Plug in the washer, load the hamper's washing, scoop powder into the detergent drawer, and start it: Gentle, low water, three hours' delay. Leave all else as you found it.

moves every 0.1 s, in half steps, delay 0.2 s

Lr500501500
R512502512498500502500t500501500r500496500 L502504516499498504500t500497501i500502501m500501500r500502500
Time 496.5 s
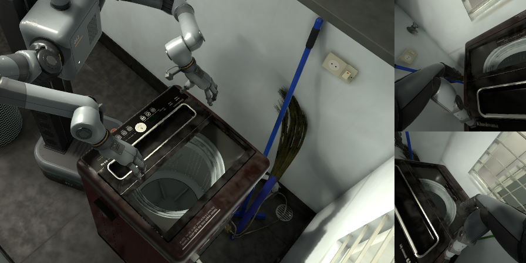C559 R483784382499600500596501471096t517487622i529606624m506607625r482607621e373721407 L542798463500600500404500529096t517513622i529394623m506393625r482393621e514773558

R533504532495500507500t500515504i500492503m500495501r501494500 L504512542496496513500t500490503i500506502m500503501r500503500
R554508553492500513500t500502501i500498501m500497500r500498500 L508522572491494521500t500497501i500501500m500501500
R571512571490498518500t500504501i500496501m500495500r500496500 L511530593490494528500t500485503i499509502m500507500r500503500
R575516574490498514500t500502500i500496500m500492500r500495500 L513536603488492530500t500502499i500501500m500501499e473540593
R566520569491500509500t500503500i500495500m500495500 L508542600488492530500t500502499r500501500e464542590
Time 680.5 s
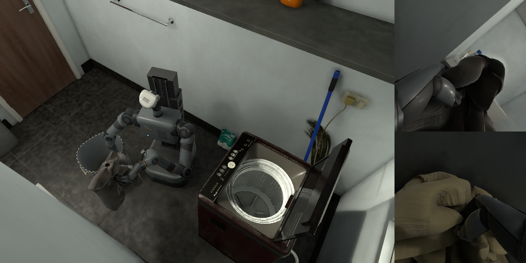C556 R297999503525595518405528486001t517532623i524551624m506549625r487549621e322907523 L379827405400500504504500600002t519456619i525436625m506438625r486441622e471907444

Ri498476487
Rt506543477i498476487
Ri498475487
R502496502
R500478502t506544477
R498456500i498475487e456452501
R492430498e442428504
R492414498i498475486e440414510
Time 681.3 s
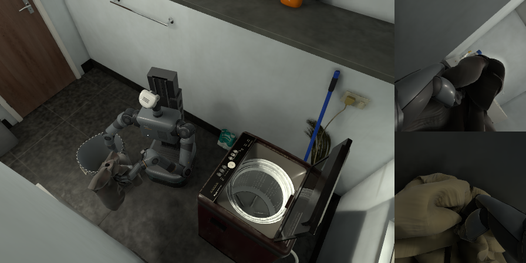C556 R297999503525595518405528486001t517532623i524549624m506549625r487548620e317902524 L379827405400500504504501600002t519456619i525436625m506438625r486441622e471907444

R492404500t507546476i498475486
R494400500
R492398498
R492398498e471408521
R492398498500498498500e479410521
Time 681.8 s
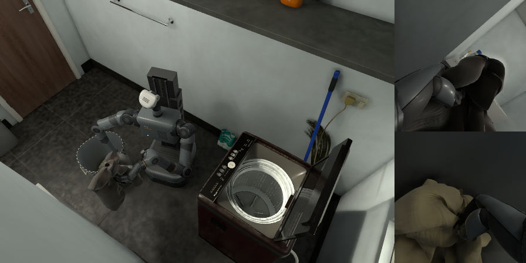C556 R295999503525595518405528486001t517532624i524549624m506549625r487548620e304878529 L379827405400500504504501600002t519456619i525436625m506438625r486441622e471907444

R494398496500496498500e485408525
R496400494498492498500
R498400494496488498500
R498398492494486498500
R498398490492484500500
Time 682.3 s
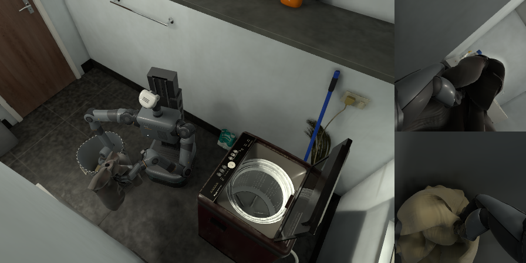C556 R294987501525595518406528480001t517532624i524549625m506549625r487547620e300854537 L379827405400500504504500600002t519456619i525436625m506438625r486441622e471907444

R498400490492484500500
R498402492492484498500
R498412494494486498500
R498430494496488498500
R500462494
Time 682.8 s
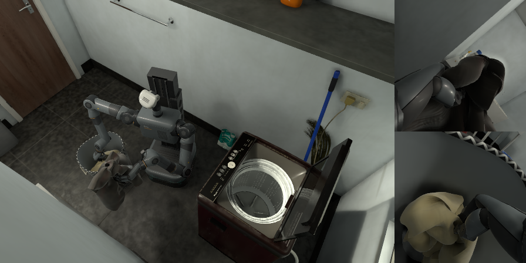C556 R293962499522596515410526466001t517532624i524549625m506549625r487547620e307833550 L379827405400500504504501600002t519456619i525436625m506438625r486441622e471907444

R500488500500498500500
R500500500
hold
hold
hold
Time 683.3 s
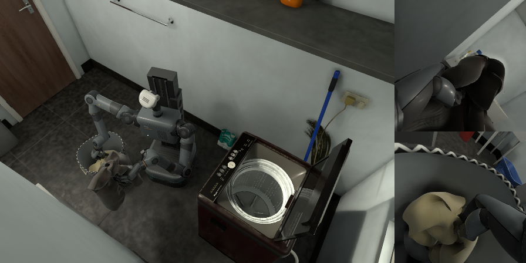C556 R293957498522596515411526463001t517532624i524549625m506549625r487547620e309830552 L379827405400500504504500600002t519456619i525436625m506438625r486441622e471907444

hold
hold
hold
R500498500
R500494500 L500494500
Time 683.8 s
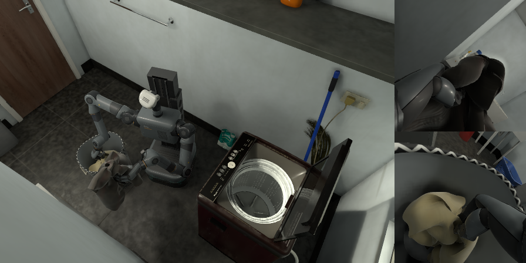C556 R293957498522596515411526463001t517532624i524549625m506549625r487547620e309830552 L379827405400500504504500600002t519456619i525436625m506438625r486441622e471907444

R500486500e502488504 L500486500e500486500
R500476500e500478502 L502476500e502478500
R500470500e500470500 L502470502e502470502
R500466502e500464500 L502466500e502466502
R500458500e500458500 L500458500e500460500
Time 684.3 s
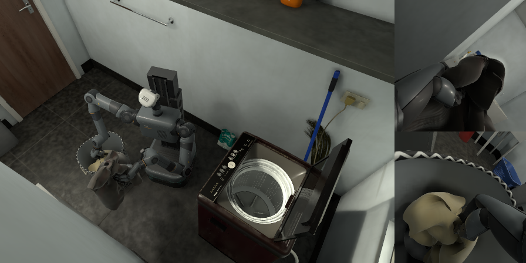C556 R293952498522596515411526463001t517532624i524549625m506549625r487547620e309826552 L379823405400500504504500600002t519456619i525436625m506438625r486441622e471902444

R500450500e504454504 L500452500e498454496
R500448500e506452506 L502448502e496454494
R500454500e504456504 L502454502e496458498
R500460502e500460500 L500458502e498460500
R500460500e500460500 L500460500e500460502
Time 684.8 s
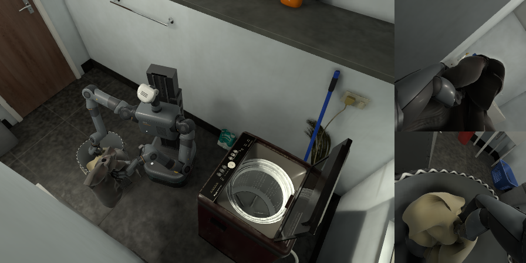C556 R293940498522596515411526463001t517532624i524549625m506549625r487547620e310814553 L379811405400500504504501600002t519456619i525436625m506438625r486441622e470891443

R500456500e502456502 L500456500e500458500
R500458500e500458500 L500458500e500460500
R500458500e500458500 L500458500e500460500
R500460500e500458500 L500460500e500460502
R502456500e500456502 L502458500e500458500
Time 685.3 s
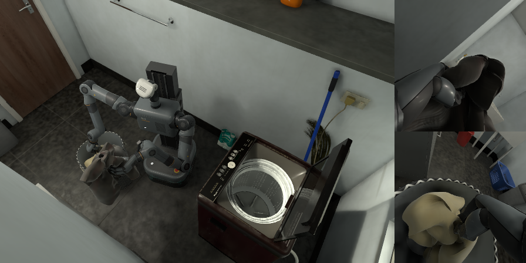C556 R293929498522596515411526463001t517532624i524549625m506549625r487547620e310803553 L379799405400500504504500600002t519456619i525436625m506438625r486441622e470879443

R502458500e500458500 L502458502e500460502
R500458500e500458500 L502458502e500460502
R500456500e500456500 L500458500e500458500
R500456500e500456500 L500458500e500458500
R500458500e500458500 L502458500e500460502
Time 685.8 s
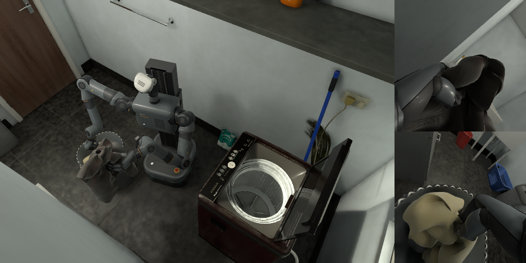C556 R293918498522596515411526463001t517532624i524549625m506549625r487547620e310791553 L379788405400500504504500600002t519456619i525436625m506438625r486441622e470868443

R500456500e500458502 L502456502e500458500
R500456500e500458502 L500456500e500458500
R500456500e500456500 L500456500e500456500
R500458500e500456498 L500458500e500458502
R500456500e500456500 L500456502e500458500
